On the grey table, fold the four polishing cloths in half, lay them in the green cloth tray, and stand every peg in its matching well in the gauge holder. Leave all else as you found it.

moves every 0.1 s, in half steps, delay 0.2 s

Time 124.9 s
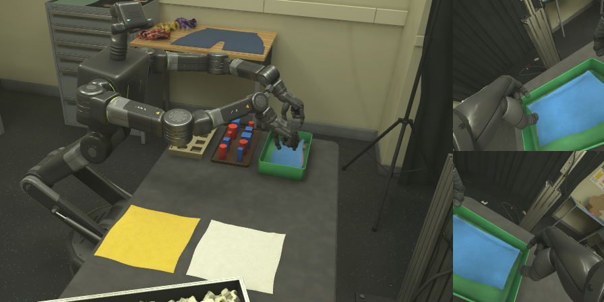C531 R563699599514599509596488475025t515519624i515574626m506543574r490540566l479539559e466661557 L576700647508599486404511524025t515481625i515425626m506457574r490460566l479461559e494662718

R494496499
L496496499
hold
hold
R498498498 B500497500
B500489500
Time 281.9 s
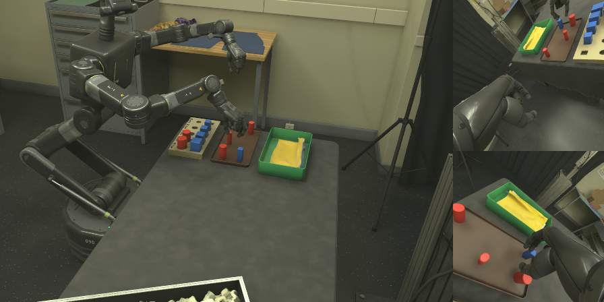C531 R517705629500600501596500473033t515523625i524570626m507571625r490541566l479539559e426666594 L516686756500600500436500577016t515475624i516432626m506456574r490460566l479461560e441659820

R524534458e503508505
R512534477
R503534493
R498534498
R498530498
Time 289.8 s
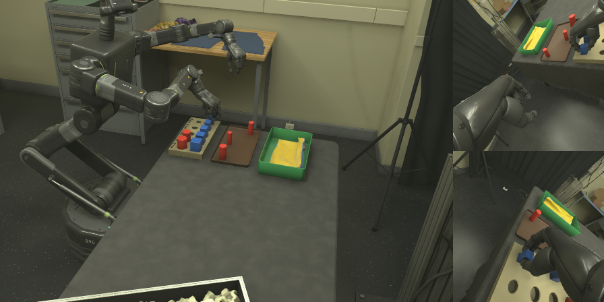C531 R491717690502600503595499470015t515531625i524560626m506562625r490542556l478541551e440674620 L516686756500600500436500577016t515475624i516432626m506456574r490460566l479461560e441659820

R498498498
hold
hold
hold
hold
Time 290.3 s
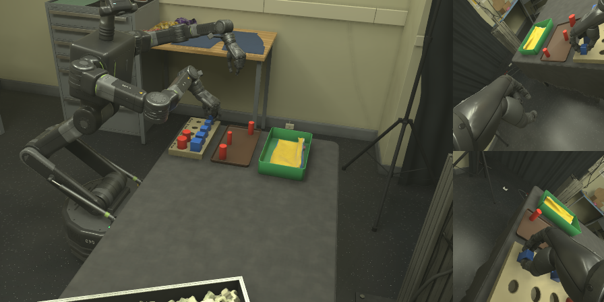C531 R491717689502600503595499470015t514530625i524560626m506562625r490542556l478541551e439674620 L516686756500600500436500577016t515475624i516432626m506456574r490460566l479461560e441659820

hold
Rt501507498i499496498m500498499
Rt500501500i500499500m500499500
Rt500499500i500501500m500501500
Rt500499500i500502500m500502500
R498498500t500498500i500502500m500502500
Rt500498500i500503500m500503500
Rt501495500i500507500m500505500r500499502l500499502
Rt501497500m500503500r500499504l500499503
Ri500503499m500502500
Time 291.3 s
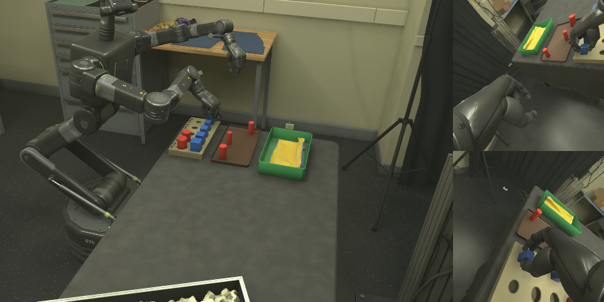C531 R491717690502600503595499470022t514527625i524564626m506565625r490542556l478541551e440674620 L516686756500600500436500577016t515475624i516432626m506456574r490460566l479461560e441659820

Rr500499506l501499505
Rt500501500
Rr500499505l501499504
Rr500500502l500500502
Rr500500501l500500501
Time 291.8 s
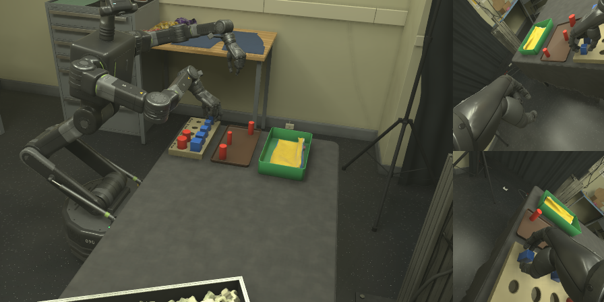C531 R491717690502600503595499470028t515525625i524568625m506568625r490540564l479539558e440674620 L516686756500600500436500577016t515475624i516432626m506456574r490460566l479461560e441659820

hold
Rt500498499i500502500m500502500
R498490498t500493499i500507500m500507500
R498482498t500493500
R498472498
R498468498
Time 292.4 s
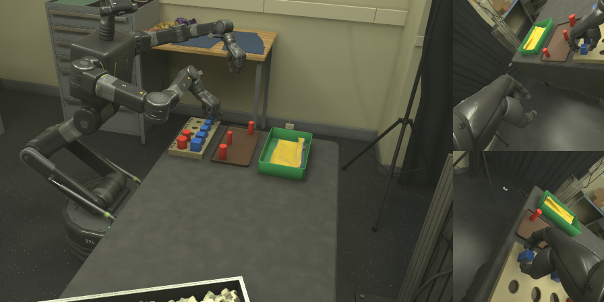C531 R491715690502600503595499470039t515520624i524574625m506574625r490540566l478539559e440674620 L516686756500600500436500577016t515475624i516432626m506456574r490460566l479461560e441659820

R499466496
R500466490500498500500
R504466469500492500500
R508468447498488500500
R512476430498484500500e477480437
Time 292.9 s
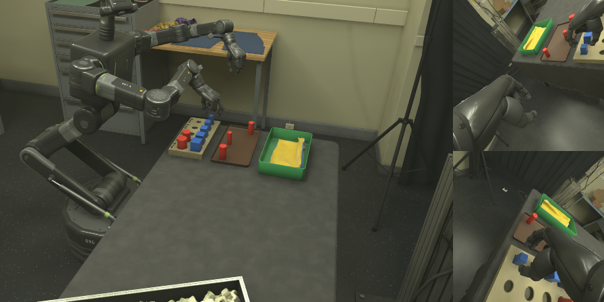C531 R491708687502600503596499472042t515518625i524575625m506575625r490540566l478539559e440670618 L516686756500600500436500577016t515475624i516432626m506456574r490460566l479461560e441659820

R515482425500482500500
R515492425500482500500
R514496426500482500500
R512498428498482500500
R512496428500482500500
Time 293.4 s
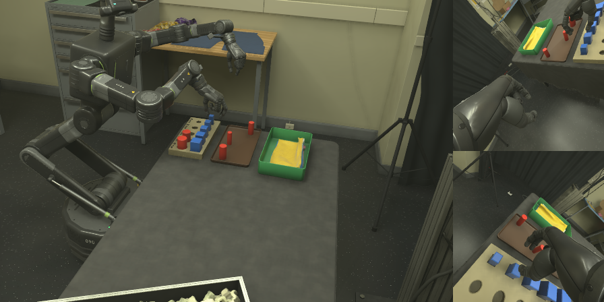C531 R495704671502600502599499485042t515518625i524575625m506575625r490540566l478539559e432667602 L516686756500600500436500577016t515475624i516432626m506456574r490460566l479461560e441659820

R514498428500482500500
R514498426500482500500e463492457
R514498428498482500500
R514496428498484500500
R514498428500484500500
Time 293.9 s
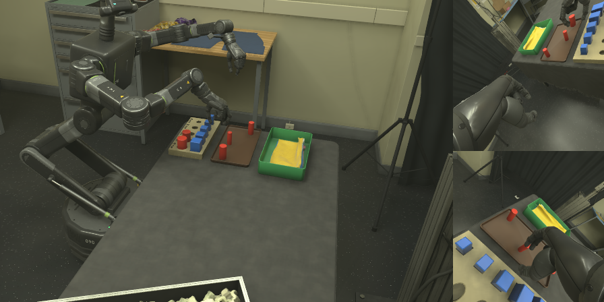C531 R499704653501600501600499501042t515518625i524575625m506575625r490540566l478539559e422666590 L516686756500600500436500577016t515475624i516432626m506456574r490460566l479461560e441658820

R514498428500484500500
R514504428500482500500
R514508426498482500500
R512518428498484500500
R510528439500486500500
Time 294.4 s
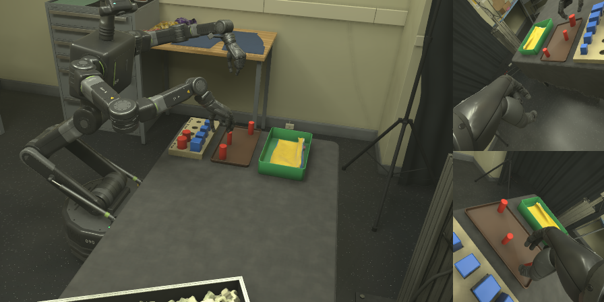C531 R503705635500600501599500516042t515518625i524575625m506575625r490540566l478539559e415667583 L516686756500600500436500577016t515475624i516432626m506456574r490460566l479461560e441658820

R506534460500490500500
R502532479
R499532494500498498500e498508498
R498532498
R498528498
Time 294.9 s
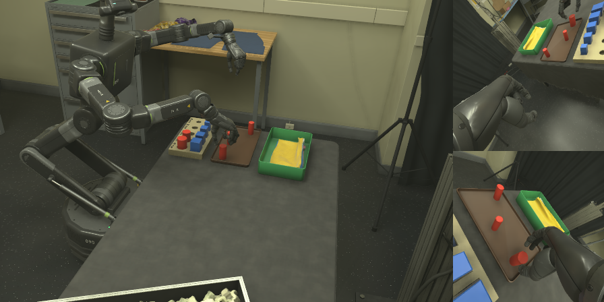C531 R505712624500600500597500525042t515518625i524575625m506575625r490540566l478539559e411669581 L516686756500600500436500577016t515475624i516432626m506456574r490460566l479461560e441658820

R498520500500500500500
R498512500
hold
hold
hold
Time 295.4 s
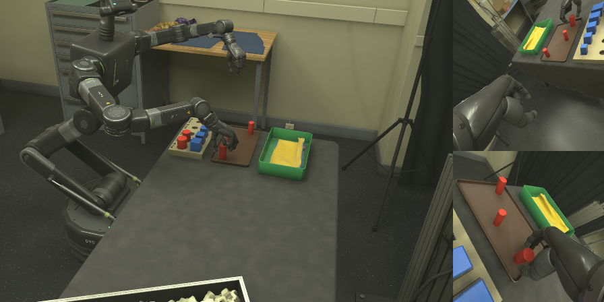C531 R505718624500600500597500525042t515518625i524575625m506575625r490540566l478539559e411671581 L516685756500600500436500577016t515475624i516432626m506456574r490460566l479461560e441659820

Rt500507500i500496500m500495500
hold
Rt500506500i500496500m500495500
Rt500505500i500496500m500495500
Rt500505500i500496500m500495500
Rt500505500i500496500m500495500
Rt500500499i500499501m500500499
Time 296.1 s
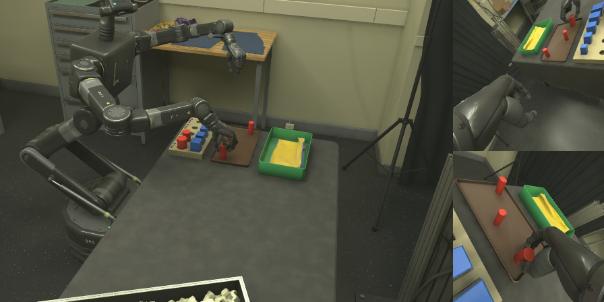C531 R505718624500600500597500525027t515526625i524569625m506568625r490540566l478539559e411671581 L516686756500600500436500577016t515475624i516432626m506456574r490460566l479461560e441659820

Rt501506498i499499500m500498499
Rt501512497i499497499m500495498r500500497l501500498
Rt501515496i499494498m500493498
Rr500500497l501500497
Ri499493498m500492497r500500497
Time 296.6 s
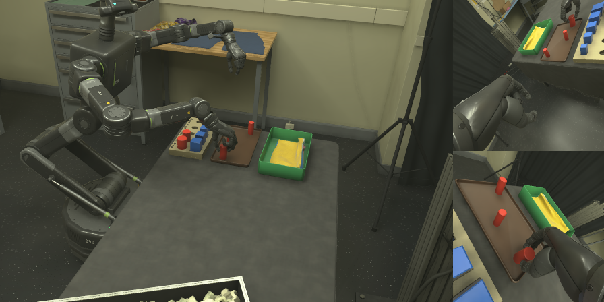C531 R505718624500600500597500525024t515529624i524569625m506567625r490540564l479539558e411671581 L516686756500600500436500577016t515475624i516432626m506456574r490460566l479461560e441659820

Rl501500498
Rr500500497l500500498
hold
Rm499493498r500501497l500501498
hold
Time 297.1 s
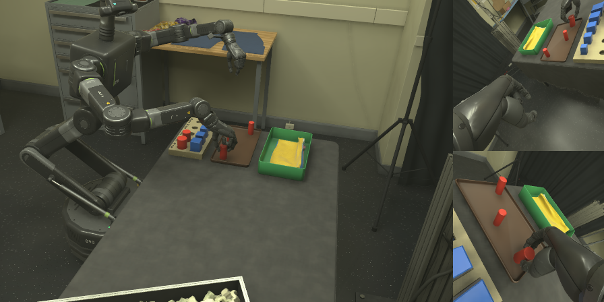C531 R505718624500600500597500525023t515529624i524568625m507567625r490540560l479539554e411671581 L516686756500600500436500577016t515475624i516432626m506456574r490460566l479461560e441659820

R498496498
R498490498r500501498l500501498
R498482498
R498470500
R498462500r499502499l500501499
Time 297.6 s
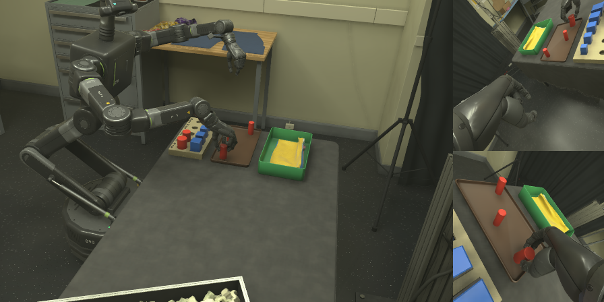C531 R505717624500600500597500525023t515529624i524568625m506567625r490541557l478541551e411671581 L516686756500600500436500577016t515475624i516432626m506456574r490460566l479461560e441659820

R498452500
R498446500
R488438511
R474438524500498500500
R464452534
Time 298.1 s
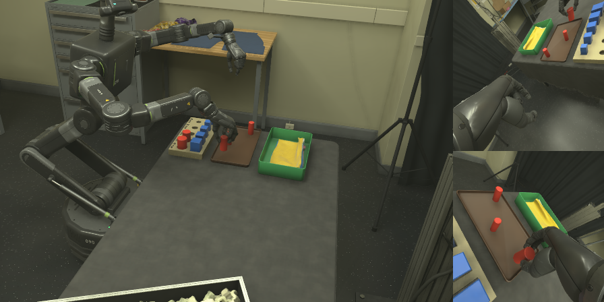C531 R504705625500600500597500525023t515529624i524568625m506567625r490543556l478542551e412666581 L516686756500600500436500577016t515475624i516432626m506456574r490460566l479461560e441659820

R459476541500496500500
R454494546e493494495
R449500551500496502500e495494495
R444498556500496500500
R443500561500496500500
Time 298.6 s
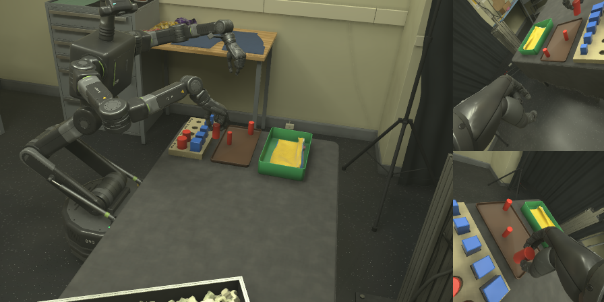C531 R494699636500600500596500528023t515529624i524568625m506567625r489543556l478542551e410663579 L516686756500600500436500577016t515475624i516432626m506456574r490460566l479461560e441658820

R441496561500496500500
R439498561500496502500
R443498559500496502500
R444498558
R450500553500496500500t500513497
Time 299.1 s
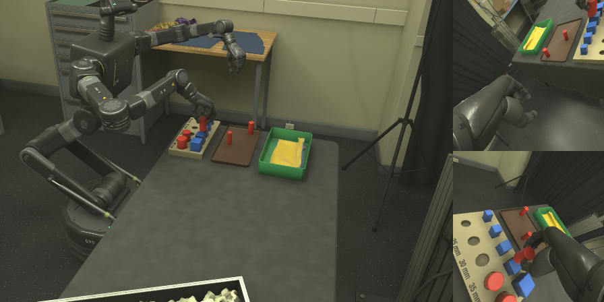C531 R480699651500600500595500531023t515529624i524568625m506567625r489543556l478542551e411664580 L516685756500600500436500577016t515475624i516432626m506456574r490460566l479461560e441659820

R453504548500496500500
R461520539e510506510
R469536529
R483542516502498500500
R493538506
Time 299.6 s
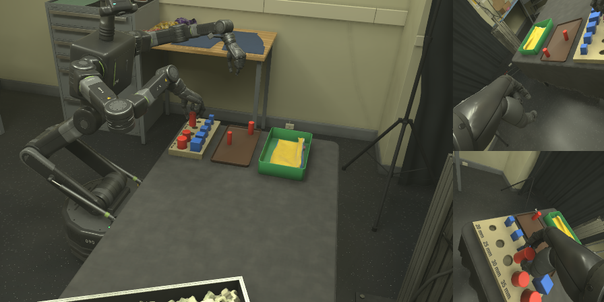C531 R469703662500600499594500533023t514529624i524568625m506567625r489543556l478542551e414666582 L516685756500600500436500577016t515475624i516432626m506456574r490460566l479461560e441658820

R498530498
R498522498500500500500
R498510498
R498502498
hold
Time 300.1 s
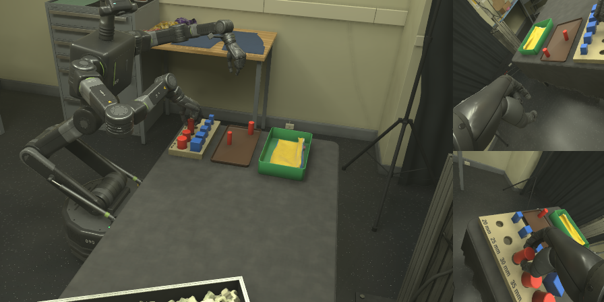C531 R469711663500600500594500534023t514529624i524568625m506567625r489543556l478542551e413671583 L516686756500600500436500577016t515475624i516432626m506456574r490460566l479461560e441658820

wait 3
R498500498
R499504496
R497510496
R498510498
R498510498
R500508498
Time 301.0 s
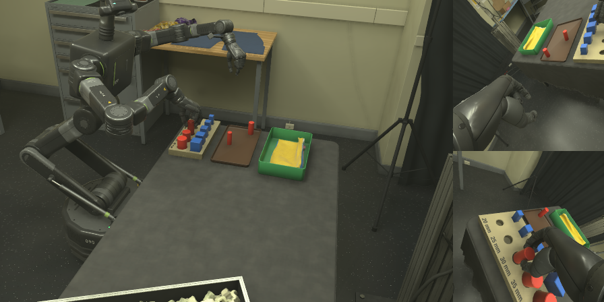C531 R469713663500600500594500534023t514529624i524568625m506567625r489543556l478542551e412672582 L516686756500600500436500577016t515475624i516432626m506456574r490460566l479461560e441658820

R498510498
R498510498
R498510498
R498510498
R498508498
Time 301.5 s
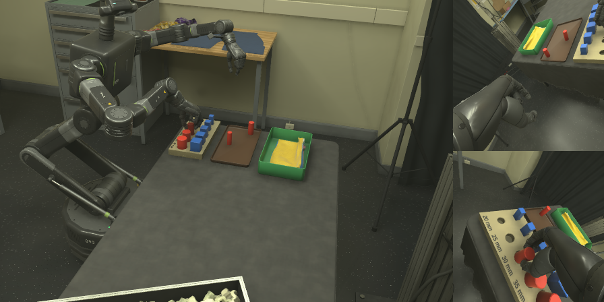C531 R469716663500600500594500534023t514529624i524568625m506567625r489543556l478542551e412673582 L516686756500600500436500577016t515475624i516432626m506456574r490460566l479461560e441658820

R498508498
R498506498
R498498498
hold
hold
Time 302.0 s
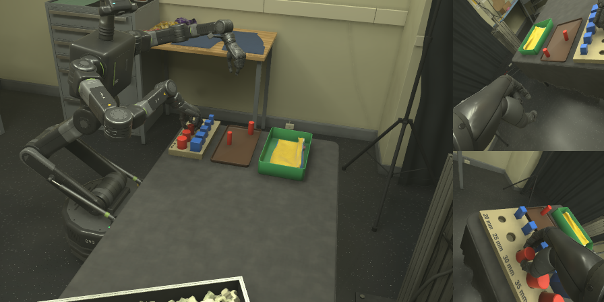C531 R469717663501600500594499534023t514529624i524568625m506566625r489543556l478542551e411674583 L516685756500600500436500577016t515475624i516432626m506456574r490460566l479461560e441658820

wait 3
Rt501511497i499495499m500494498
Rt500505499i500498499m500498499
Rt500499500i500501500m500501500
Rt500499500i500501500m500501500
Rt500498500i500502500m500501500
Rt500498500i500502500m500502500
Rt500495500i500504500m500505500
